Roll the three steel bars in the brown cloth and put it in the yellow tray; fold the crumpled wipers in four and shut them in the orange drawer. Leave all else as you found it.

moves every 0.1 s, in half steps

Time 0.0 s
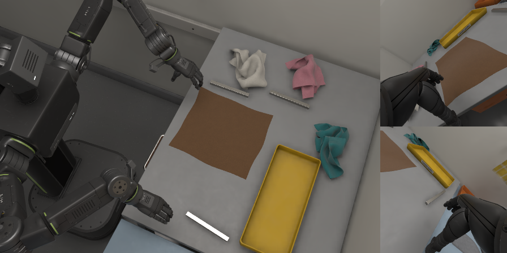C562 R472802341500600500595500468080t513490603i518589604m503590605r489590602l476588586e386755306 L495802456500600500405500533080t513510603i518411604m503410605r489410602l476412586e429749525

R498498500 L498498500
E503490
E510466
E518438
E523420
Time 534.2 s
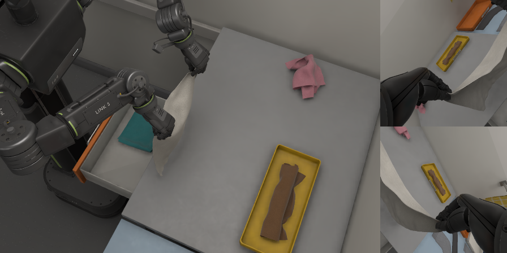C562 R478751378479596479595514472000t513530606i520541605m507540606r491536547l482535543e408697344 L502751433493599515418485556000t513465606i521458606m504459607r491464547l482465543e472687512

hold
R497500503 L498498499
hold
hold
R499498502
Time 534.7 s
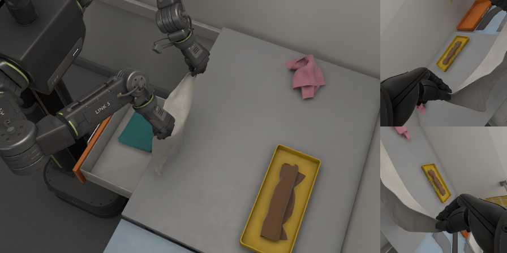C562 R478751378479596479595514472000t513530606i520541605m507540606r491536547l482535543e408697344 L502751433493599515418485556000t513465606i521458606m504459607r491464547l482465543e472687512

hold
hold
hold
hold
hold
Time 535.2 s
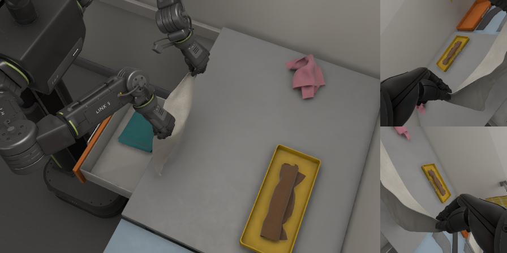C562 R478751378479596479595514472000t513530606i520541605m507540606r491536547l482535543e408697344 L502751433493599515418485556000t513465606i521458606m504459607r491464547l482465543e472687512

hold
hold
R485500506e495490504 L488500508
R472502512501500502500e488476508 L475502513502502501500
R452506522502500506500e478458512 L454506523505504503500
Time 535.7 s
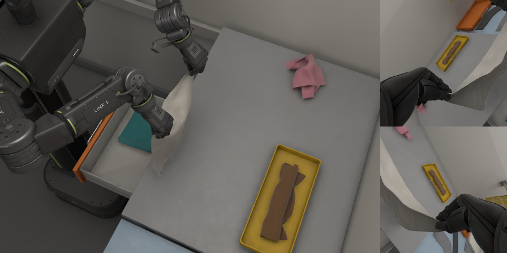C562 R476751379479596479595515472000t513530606i520541605m507540606r491536547l482535543e407696344 L500752434493598516418485556000t513465606i521458606m504459607r491464547l482465543e472687513

R435508528502500508500e474448518 L436508532509504504500
R424510533503500510500e471440523 L425510537510504506500
R420512535503500512500e470436527 L422512540510504506500
R422516534503500512500e472436533 L426516539510504506500
R428522532503500512500e479450529 L431524536510504506500
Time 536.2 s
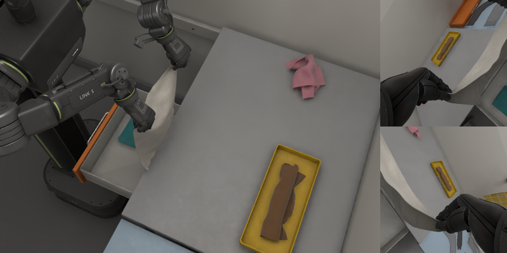C562 R463754385474595480594520473000t513530606i520541605m507540606r491536547l482535543e401684348 L488754440491597521420480557000t513465606i521458606m504459607r491464547l482465543e469685518

R439534527e491474519 L442536531509504504500
R451550520e507496509 L453550524509504502500
R464566512501500504500e521512502 L467566515
R475576507e531522500 L476574511506502498500e533538483
R483570505 L483570507e533542485
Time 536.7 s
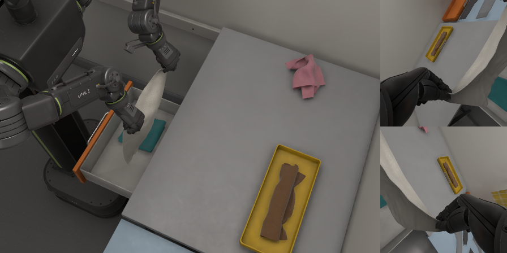C562 R454765389470594481593524473000t513530606i520541605m507540606r491536547l482535543e402682351 L479765445491596527422476558000t513464606i521458606m504459607r491464547l482465543e471687517

R489556505e527532493 L489556505e529538486
R493534504e518528491 L493536504502500499500e516522489
hold
L494506502
hold
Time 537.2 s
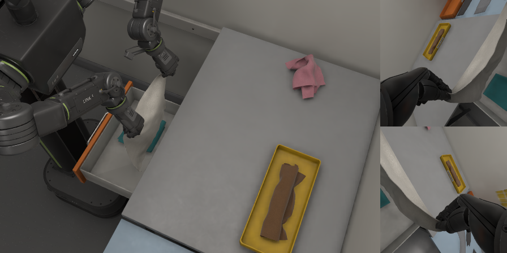C562 R453771390470594481593524473000t513530606i520541605m507540606r491536547l482535543e405687350 L478771446491596528422476557000t513464606i521458606m504459607r491464547l482465543e474691515

hold
hold
hold
hold
hold
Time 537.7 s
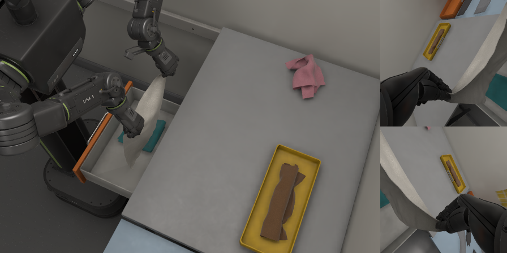C562 R453771390470594481593524473000t513530606i520541605m507540606r491536547l482535543e405687350 L478771446491596528422476557000t513464606i521458606m504459607r491464547l482465543e474691515

hold
hold
hold
hold
hold
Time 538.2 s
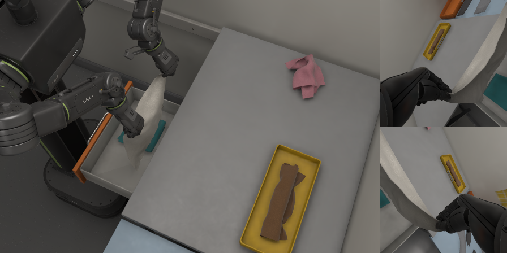C562 R453771390470594481593524473000t513530606i520541605m507540606r491536547l482535543e405687350 L478771446491596528422476557000t513464606i521458606m504459607r491464547l482465543e474691515

hold
hold
hold
hold
R507502496 L507502496499500498500
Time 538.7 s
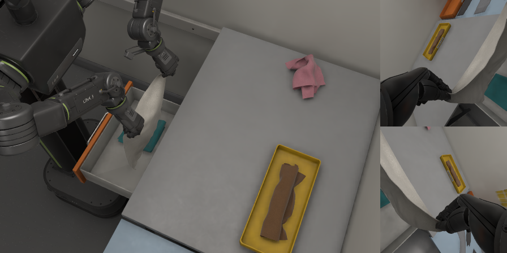C562 R453771390470594481593524473000t513530606i520541605m507540606r491536547l482535543e405687350 L478771446491596528422476557000t513464606i521458606m504459607r491464547l482465543e474691515

R520506490499500496500 L520506490501500496500
R538512481498500494500 L539510483500502492500
R551516473498500492500 L554516477499502490500
R562518470498500492500 L563518472499502490500e524534481
R566520469497500490500 L566520469497500490500e526540480
